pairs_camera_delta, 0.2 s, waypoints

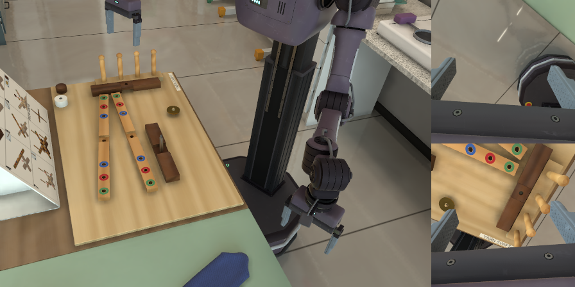R -287 -336 1270, -13 81 57, -77 -44 46, 110. L 219 219 987, -9 74 66, -78 -46 42, 110. Base. Camera 1674, 9 -75 -66

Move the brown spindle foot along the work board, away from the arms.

R: position x=-21 y=+10 z=+9 rotation rx=-7.6 ry=-2.9 rz=-0.7 | L: position x=+0 y=+0 z=+0 rotation rx=-0.1 ry=+0.0 rz=+0.0 | base forward=+0 left=+1 turn_left=+0.0
